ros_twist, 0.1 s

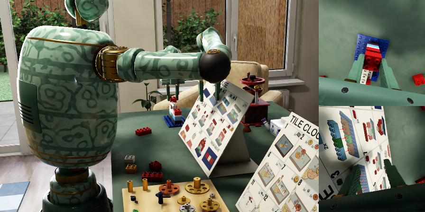R 424 -320 210, -2 0 -100, -87 49 1, 49. L 592 79 105, 0 1 -100, 87 -50 -1, 30. Base. Camera -540 -1223 560, 60 75 -27, 77 -63 -4

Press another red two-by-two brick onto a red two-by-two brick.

right_twist: {linear: {x: 0.000, y: 0.000, z: 0.000}, angular: {x: 0.00, y: 0.00, z: 0.00}}
right_gripper: {position: 0.049}
left_twist: {linear: {x: -0.004, y: -0.009, z: -0.022}, angular: {x: 0.00, y: 0.00, z: 0.00}}
left_gripper: {position: 0.021}
cmd_vel: {linear: {x: 0.000, y: 0.000}, angular: {z: 0.00}}
